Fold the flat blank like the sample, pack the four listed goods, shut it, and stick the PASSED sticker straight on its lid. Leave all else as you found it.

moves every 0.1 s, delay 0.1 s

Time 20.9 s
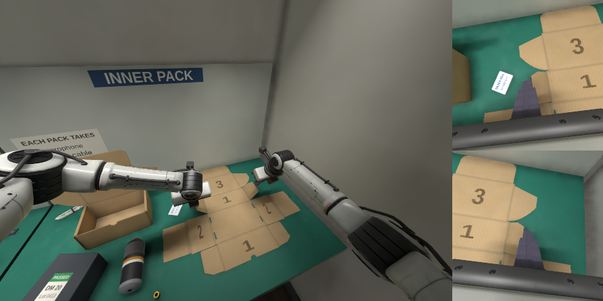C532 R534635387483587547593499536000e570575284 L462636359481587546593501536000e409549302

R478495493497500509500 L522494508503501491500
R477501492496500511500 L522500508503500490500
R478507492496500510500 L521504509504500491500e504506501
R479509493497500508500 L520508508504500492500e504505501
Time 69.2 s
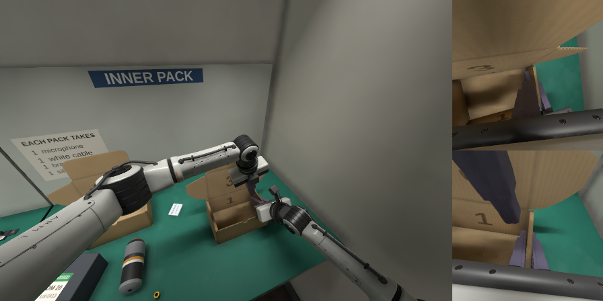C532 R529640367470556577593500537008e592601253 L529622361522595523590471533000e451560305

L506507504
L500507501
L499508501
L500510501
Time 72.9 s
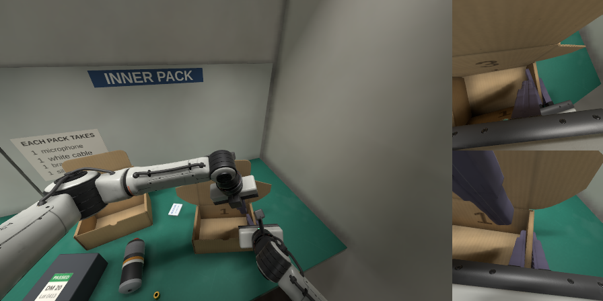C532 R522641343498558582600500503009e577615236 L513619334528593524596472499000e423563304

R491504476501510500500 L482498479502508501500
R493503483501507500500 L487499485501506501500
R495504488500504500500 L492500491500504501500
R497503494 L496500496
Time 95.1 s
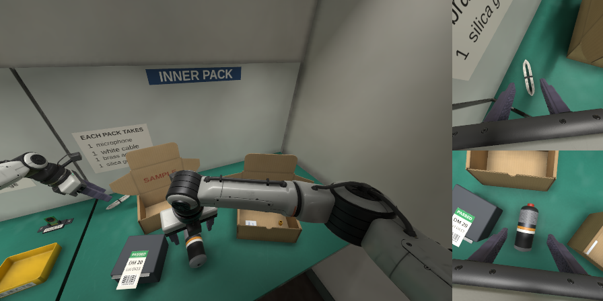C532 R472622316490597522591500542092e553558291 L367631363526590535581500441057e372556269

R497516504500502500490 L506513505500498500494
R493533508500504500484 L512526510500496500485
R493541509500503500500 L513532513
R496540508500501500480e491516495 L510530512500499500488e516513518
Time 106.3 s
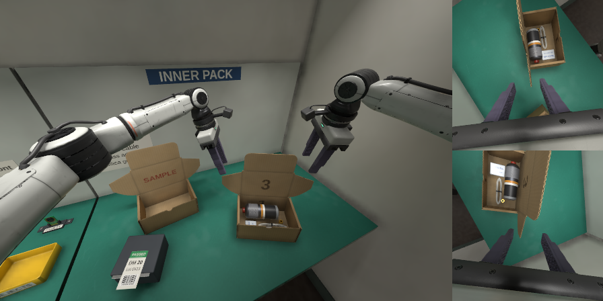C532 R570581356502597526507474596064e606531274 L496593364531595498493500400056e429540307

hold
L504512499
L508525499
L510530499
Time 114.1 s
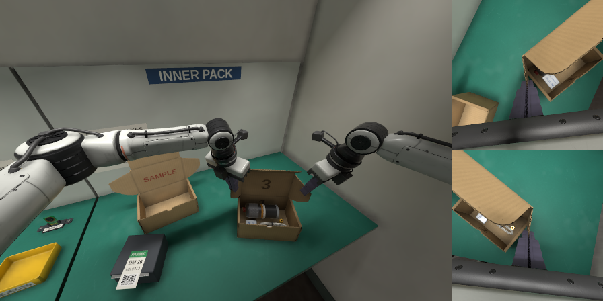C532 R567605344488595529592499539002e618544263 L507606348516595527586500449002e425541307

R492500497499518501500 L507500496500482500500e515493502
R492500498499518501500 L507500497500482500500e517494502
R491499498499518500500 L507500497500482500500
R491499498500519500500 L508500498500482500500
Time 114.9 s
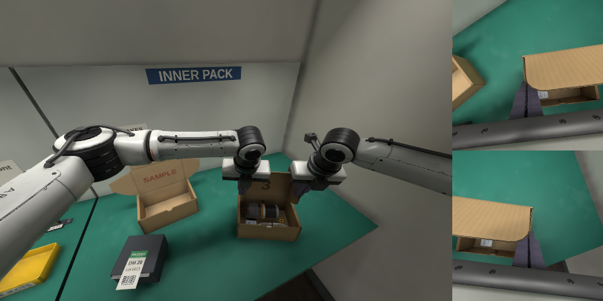C532 R561606342504593536600500490002e614543268 L513607345502593536600500496002e438540307

R499509490516503499500 L499510489517497499500
R500511489517501499500 L498511489518499499500
R501512489516500499500e512510483 L498512490517499499500e505505501
R501513491516501498500e504503492 L499513491517499499500e509507500
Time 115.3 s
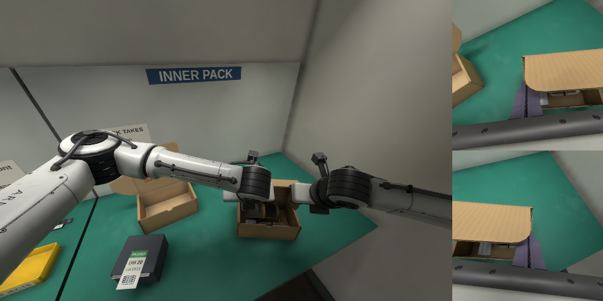C532 R560610338506580559599502487002e620548261 L513611341502581559600498499002e438542308

R501514492516501498500e506518488 L499514492517499499500e512513501
R501514493516500499500e503518491 L499514493517499498500e515516499
R501514494516501499500e502527489 L499514494517499498500e518518498
R501514496516501499500 L499514495517499499500e521521496
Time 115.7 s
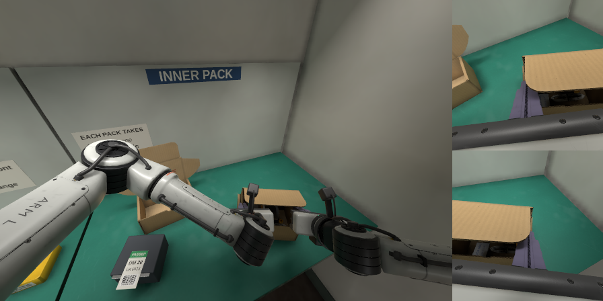C532 R559616334507561579599504488002e622555256 L513617338504561579600496498002e443547307

R501514496515501499500 L499513495516499499500e520521495
R501509498509501499500 L499508497510500499500
hold
hold
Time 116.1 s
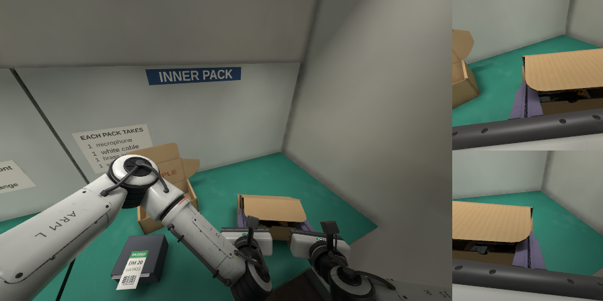C532 R559621333508544589599505489002e622566252 L513622336504545589600496497002e451555306

hold
R501500500 L500499500500499499516
hold
hold
hold
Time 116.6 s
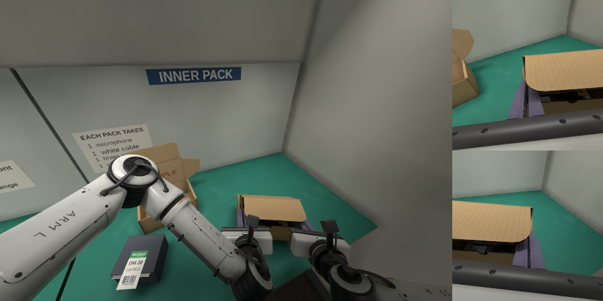C532 R559621333508545589599505488002e622566252 L513622336504546589600495498016e451555306

R501500500500500500500 L500499497
L499491482
L496483469499500501500
L480484477491502503500e481482505
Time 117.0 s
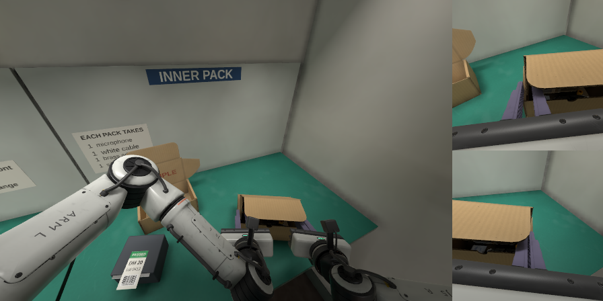C532 R559621333508545589599505489002e622566251 L513620333504546589600495498018e452555306

L466487493484505505503
L472486501484509510500
L487483501487514515505
L496482501488517517500
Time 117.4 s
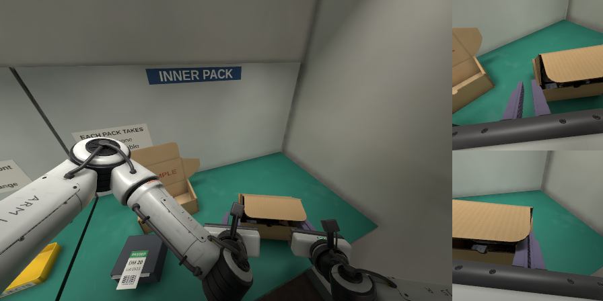C532 R560621333508545589599505488002e622566252 L502612327507564577599505487023e434540308

L497482501488517517500
L497482501488516517500
L498481502489516517509e490470494
L503482503490518515500e494475494
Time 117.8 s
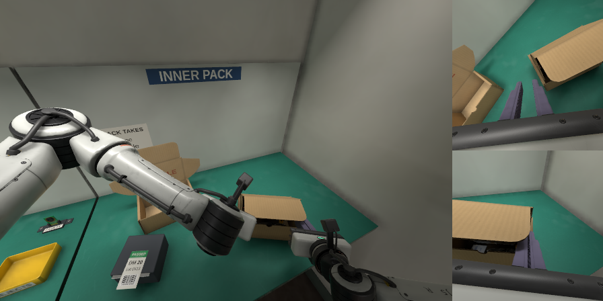C532 R560621333508545589599505488002e622566252 L501605327507577564590523463023e428530306

L507484504490519515514e500481495
L513486507492520514500e507487497
L519488509493522513514e512491499
L520489510493523512500e516494500
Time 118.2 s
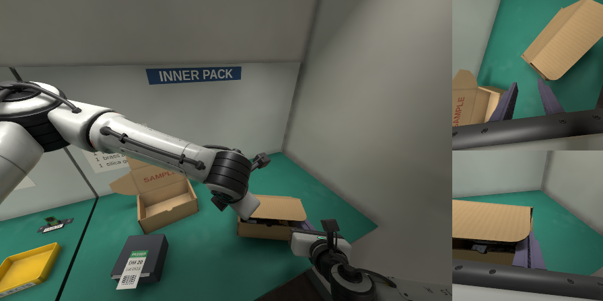C532 R560621333508545589599505488002e622566252 L504597329505586550568534435046e428521304

L521489510494523512512
L525490509495523512500
L530493507495523512508
L539500504496522510500
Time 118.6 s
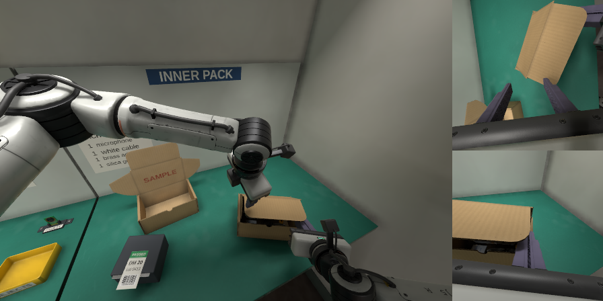C532 R560621333508545589599505488002e622566252 L514593333504592540535536413072e437519304

L546507502498521508505
L542516501500519507500
L532523501500515505500e534515496
L517522501500508502500e518512498
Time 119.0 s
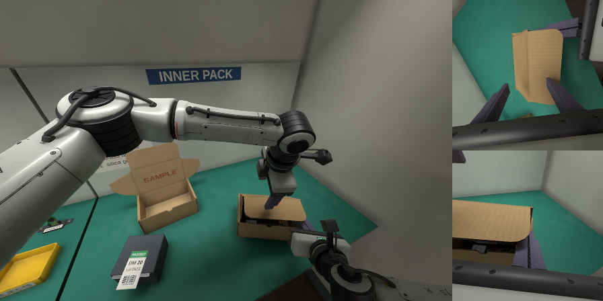C532 R559621333508545589599505488002e622566252 L532596334502594534501534406085e456524303

R500500500500500500516 L505516501e505506500
L501508501e500503501
hold
L500503500
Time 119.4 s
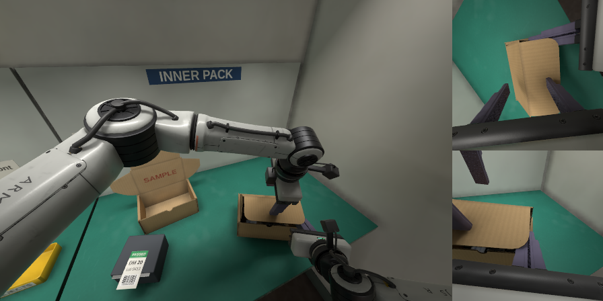C532 R560621333508545589599504488003e622566252 L536602335502594534493534406085e461527303

R498497498
R497489483
R498482469499500501500
R504487477495499504500
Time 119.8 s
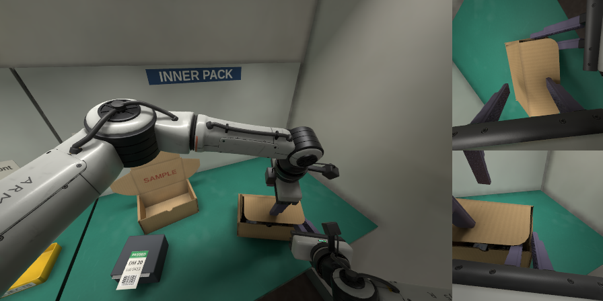C532 R559620330508545589599504489018e623566250 L536602335503594533493533406085e461527302

R509497493491498507500
R512500501490497508500
R513500501490497508500 L498504501501500501500
R513502500489497509500
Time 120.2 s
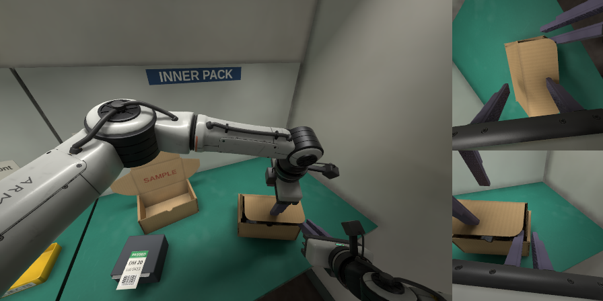C532 R562617324501555583599511491018e629559241 L537602335503594533494533406085e461527303

R511504502490497508500 L499500500
R508511511495498505500
R504519519498499502500
R501519514e495504514
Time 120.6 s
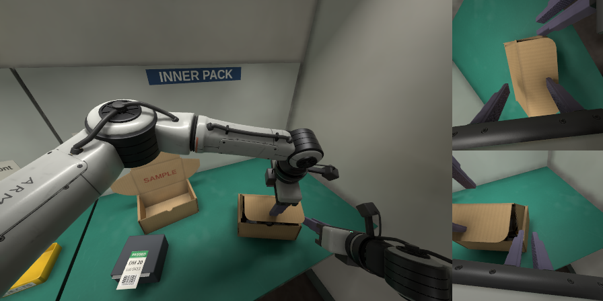C532 R567620327492565575598521493018e631554236 L536603335502594534493534406085e461527303

R501515505 L500502501
R501507500 L500509500
R500503499 L500516500
L500512500
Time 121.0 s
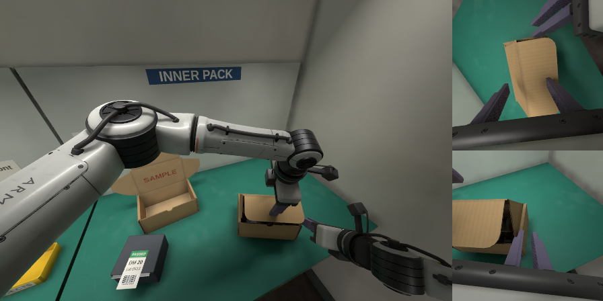C532 R567625330491565575598521493018e631555238 L536604335502594534494534406085e461528303

hold
L500501500
hold
L500503501
L500510503
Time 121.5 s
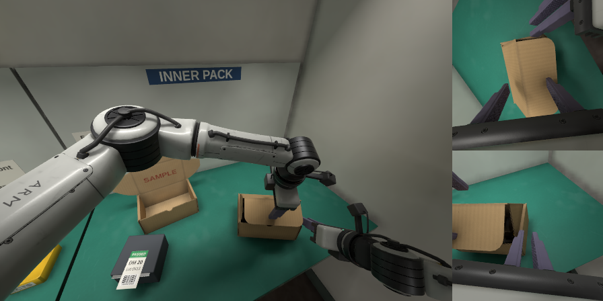C532 R567625330491565575597521493018e631555238 L536607335502594534493534406085e461530303

L500516505501500500482
L500513505505500500500
L500508505508500499463
L500505505510500499500
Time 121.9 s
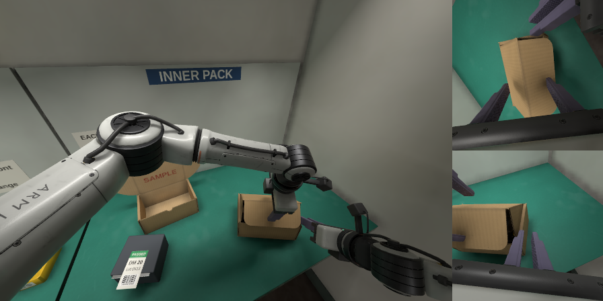C532 R567625330491565575597521493018e631555238 L536612336502593536494536407081e462532303

L500504505510500499500e504494498
L500504503506500500500
hold
hold
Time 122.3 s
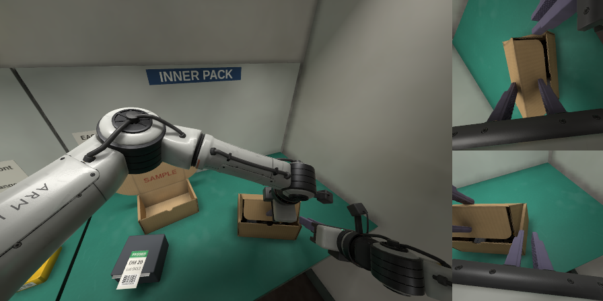C532 R567625330491565575597521493018e631555238 L536613337503588548494548412049e463530303

L500502502501500500500
L500505500504500500500
L500508497508500500500
L500510496508500499500
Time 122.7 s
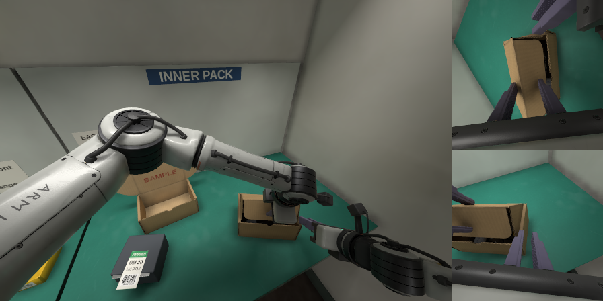C532 R567625330491565575597521493018e631555238 L536614337503587550494550414049e463531303

L500510495505500499500
L500508495499500500500
L500507495493500501500
L500506496490500501500
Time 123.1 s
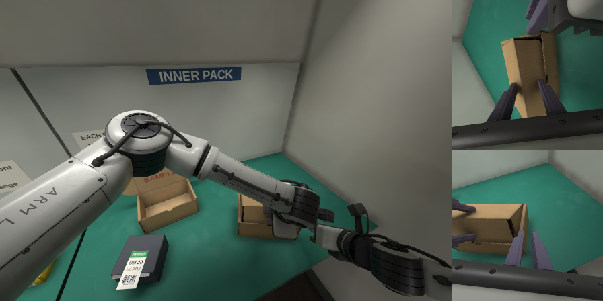C532 R567625330491565575597521493018e631555238 L536618335504583556495556417050e465532302

R501501499 L499506495489500501506
R504492499 L499506494486500501500
R505482498500498499500 L499506493483500501510
R497480490503489496500 L499506493481500501500
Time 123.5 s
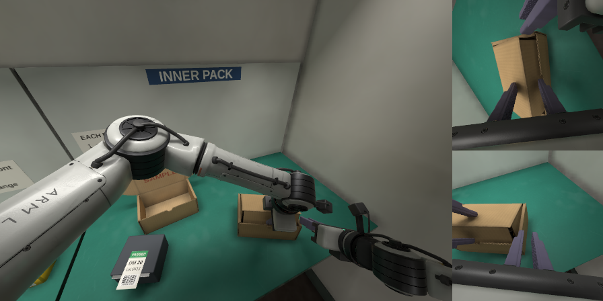C532 R568623329491566575598521493018e631554237 L536620332503591542494542409052e463534303

R488484481505480494503 L500506493482500501505
R482488476506476493500 L500510492486500501500
R477491474507476493500 L500514492491500501500
R472493473507476493500 L500516494
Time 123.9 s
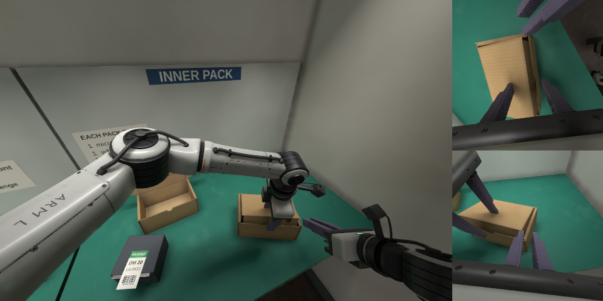C532 R564616322477562575597513519021e634550226 L536622330501598518494518402065e463540304

R468496472508476492500 L500515497498501500500e502504499
R463498472509476493500 L500510498e502503500
R459501472509476493504 L500503499500500500500e501503501
R455502473509477493500 Le500501501
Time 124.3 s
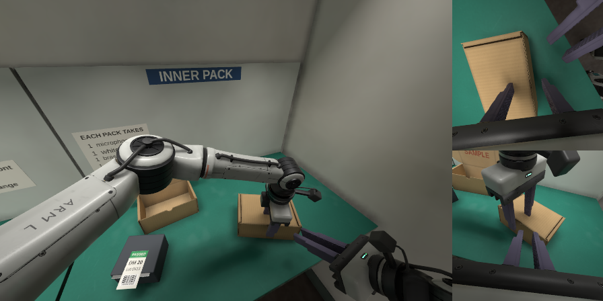C532 R550614310457556570584497554021e635549220 L536628329501599514493514401065e464543303

R450503474510477494500 L500501500
R448505476511477494500
R446506478512477494503e490517537
R444505480514478494500e485521543
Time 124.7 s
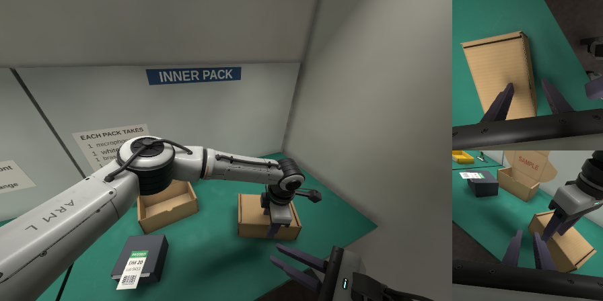C532 R525616297437550559555476580028e632556233 L536628328501599514493514401064e464543304

R443505482515479495500e479525545
R442505485515480496500
R442505487516481496503
R443505488518482497500
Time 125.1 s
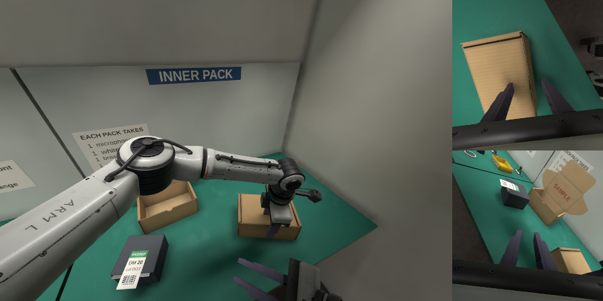C532 R502617290425544549529456585028e624565248 L536628328501599514493514401064e464543303

R443506489519482498500e462527534
R443507489520483499500e458527530
R444508488521485500503e457529523
R444510487522486501500e456533514
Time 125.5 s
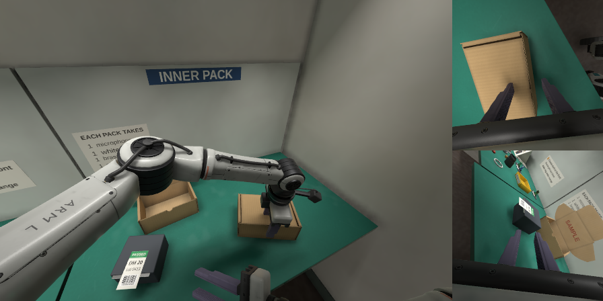C532 R477620285414534538505431572031e607577264 L536628328501599514493514401064e464543303

R448511487521488502500e458532506
R469507492513493501500e475519501
R491503497504498500500e493506499
hold
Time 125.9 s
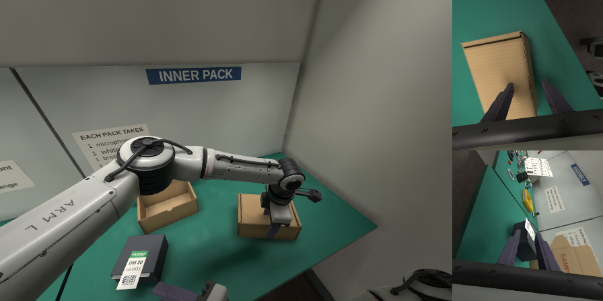C532 R456624279408522531496413550034e590589268 L536628328501599514493514401064e464543303

hold
hold
R501500501
R501500501
R501501502
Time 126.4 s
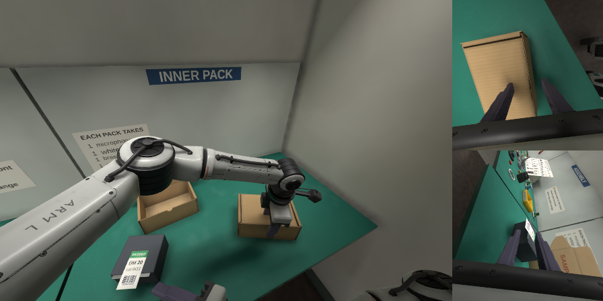C532 R456624279408522531496413550034e590590268 L536628328501599514493514401064e464543303

hold
hold
hold
R486505503 L496475501499500498500
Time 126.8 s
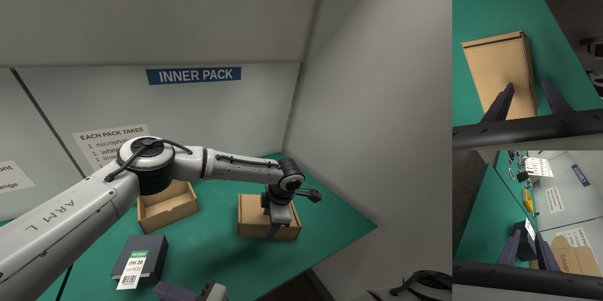C532 R456624280408522531496413550034e591590267 L536628328501599514493514401064e464543303

R472509507500501500500 L489451501498501495500
R466507509e467508510 L476445501497502491497e451471509
R467505510e467504511 L465452500497502488496e436476507
R468504512e468502509 L457460498497501489500e430483502
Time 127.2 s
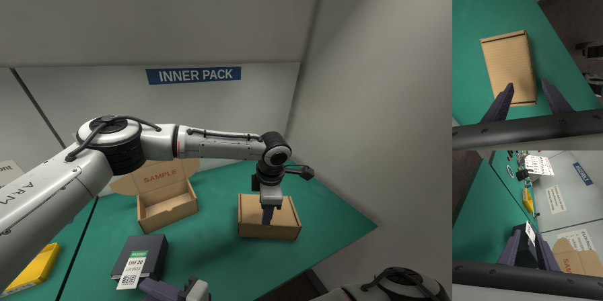C532 R443627283408522532497413550034e577593271 L526606329514598511492512401060e443532307

R470503511e470501507 L451467495497501492500e432489495
R477502508e477501504 L447474493498500494500e435493490
R487501505500500500466e486500502 L443480492498498496496e437496484
R495501502 L442484492498497498500e441497479
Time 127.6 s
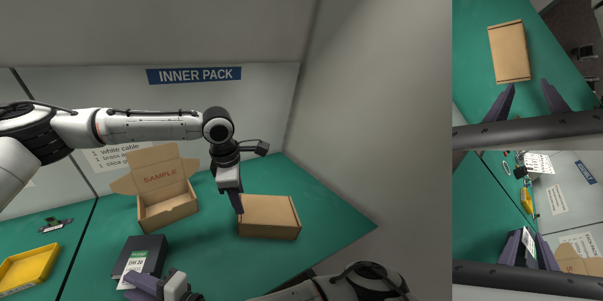C532 R433628287408522532497413550034e568594273 L506595327524597509494511401056e421529304

R499501500 L446487492499497500500
L466493495
L488498498
hold
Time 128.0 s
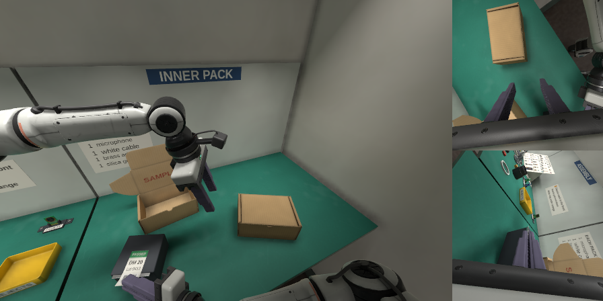C532 R432627288408521532497413549001e566594273 L488591324525596509497510401056e399528296

R500502500
R500494502 L500500500500500500500
R500485505
R500478507
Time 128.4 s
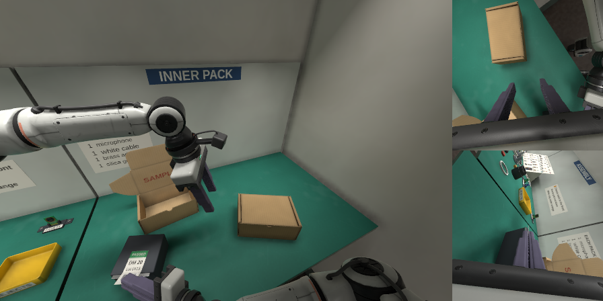C532 R432624288408522532497413550000e567591275 L488591324524597509497510401056e400528296

R500477507
R499477506
R499477505
R500477500e498479512
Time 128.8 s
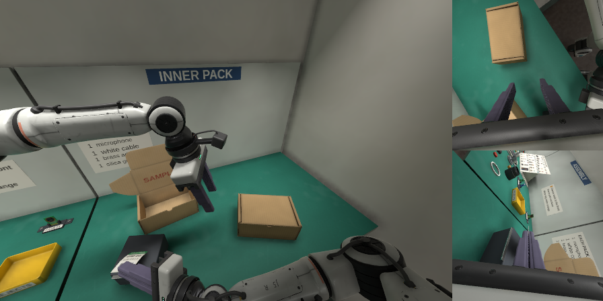C532 R432615291408522532497413550000e566584280 L488591324524597509497510401056e400528296

R500477496
R500478493
R501480492
R501488495
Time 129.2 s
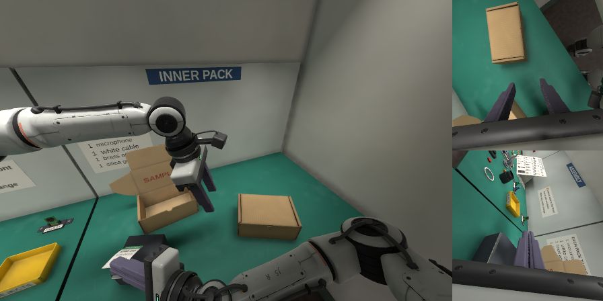C532 R432604288408522532497413550000e566574285 L488591324524597509497510401056e400528296

hold
hold
hold
R500500500
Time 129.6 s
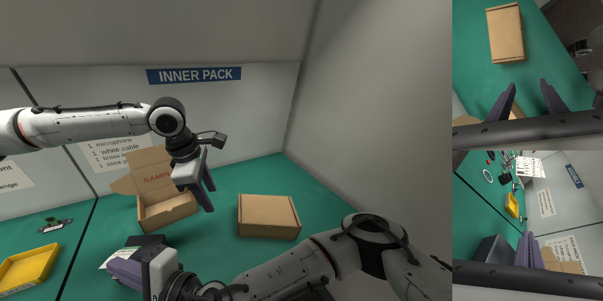C532 R432603288408522532497413550000e566574285 L488591324524597509497510401056e400528296

hold
R499499500
hold
R499500500
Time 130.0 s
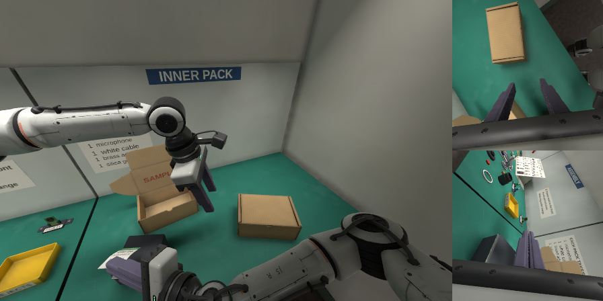C532 R432603288408522532497413550000e566574285 L488591324524597509497510401056e400528296

hold
R500500499
R504499499
R525495501496501497500
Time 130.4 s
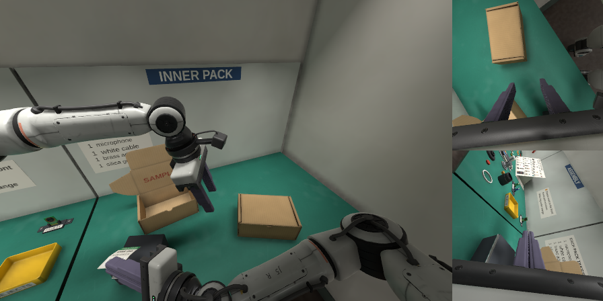C532 R432603288408522532497413550000e566574285 L488591324524597509497510401056e400528296

R547491503493501493500e539461507
R557491504495500492500e548454502
R558494506497499493500e553460492 L500500500
R558495510498499495500e556465483
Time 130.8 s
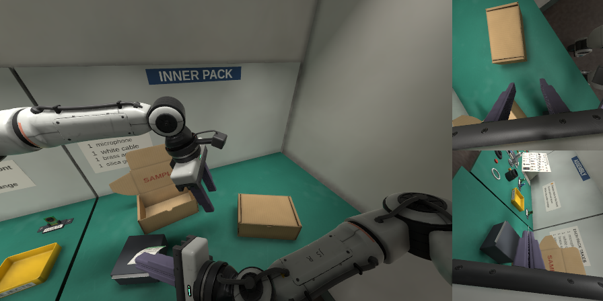C532 R452600289411533531489418556000e580561287 L488591324524597509497510401056e399528296

R558497513500498496500e556466476
R556497517501498496500e554473469
R555497520501498497500e549478464
R554497522502498499500e542482462
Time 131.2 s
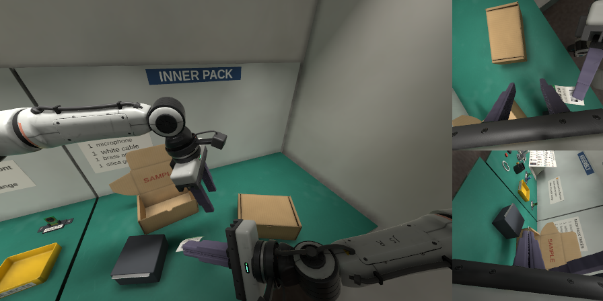C532 R477598296412538529483419556000e604547276 L488591324524597509497510401056e399528296

R553497526e537488461
R551498529501500500500e530496463
R549497532501500501500e523502468
R547496535500501502500e516504475
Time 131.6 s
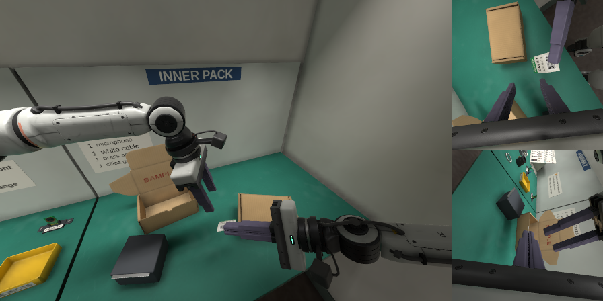C532 R501597308412538529482417553000e621542259 L488591324524597509497510401056e399528296

R545496537500502503500e509506483
R542497540499503504500
R540497542498504505500
R537499544498505506500
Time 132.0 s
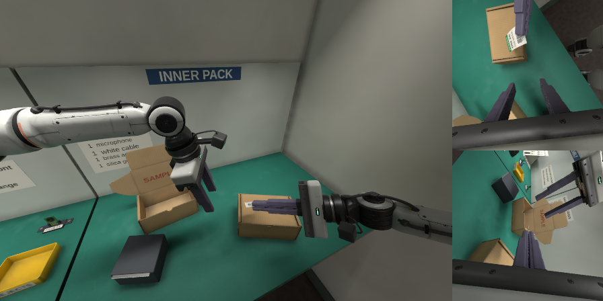C532 R523595327411532532490417555000e626546251 L488591324524597509497510401056e399528296

R534503545498506507500
R526518539499507506500
R519532530500507504500
R510529516
